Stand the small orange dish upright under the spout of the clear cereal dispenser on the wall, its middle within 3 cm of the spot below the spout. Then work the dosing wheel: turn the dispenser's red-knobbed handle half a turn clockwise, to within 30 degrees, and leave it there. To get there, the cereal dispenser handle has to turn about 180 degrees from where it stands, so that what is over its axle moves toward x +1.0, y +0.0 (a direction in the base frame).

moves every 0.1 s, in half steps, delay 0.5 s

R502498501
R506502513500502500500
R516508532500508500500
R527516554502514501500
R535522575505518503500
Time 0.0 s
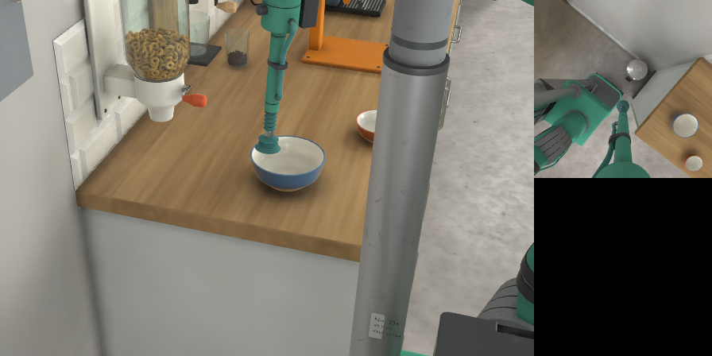C534 R502628455494600496448500585040e583561400

R540524587509520505500
R543526591510522506500
R543528591515522506500
R543528591518522505500
R543526591520522505500
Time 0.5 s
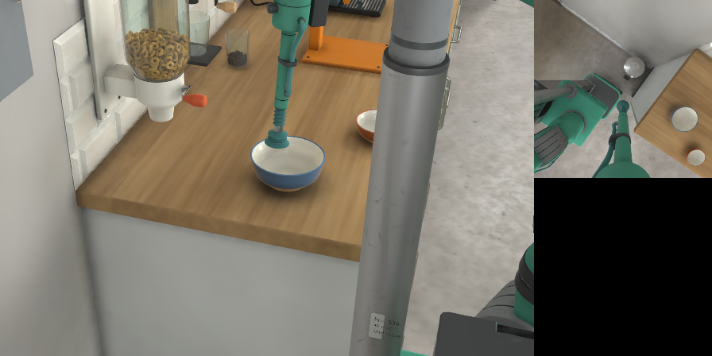C534 R506631464493600497454499589040e582561401

R542526593520522505500
R541528590519522504500
R541530590516524504500
R541530590514524503500
R543530591511522501500
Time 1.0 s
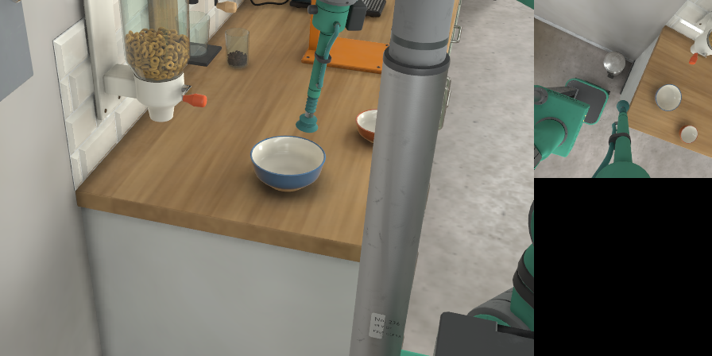C534 R518639490488599510474487596040e580561401

R540532592506520501500
R540532592505522503500
R541532590505522503500
R542532588503522502500
R542534588503522502500
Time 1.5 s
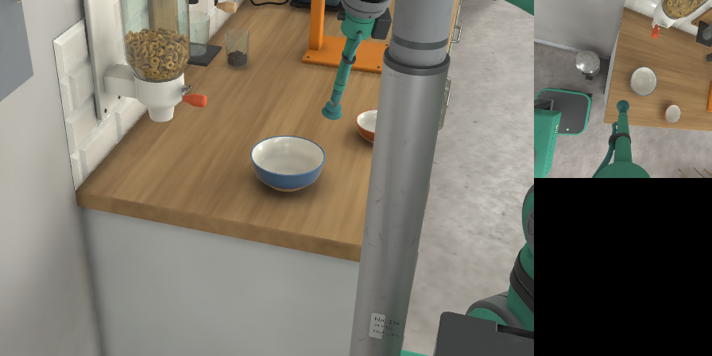C534 R529647516488596526496473596040e577562407

R542536588503520502500
R540536587505520503500
R540536587504522505500
R540536587504522505500
R540538587504522505500
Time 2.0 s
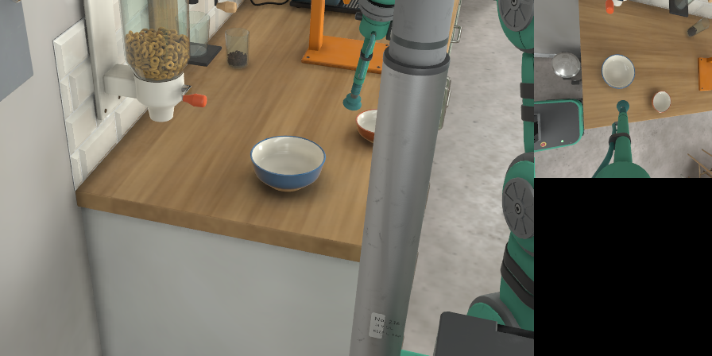C534 R541657541491595530517472594040e572565425

R539540585504520505500
R539542585505520503500
R539544582505520503500
R536546578504520505500
R531538566504518505500
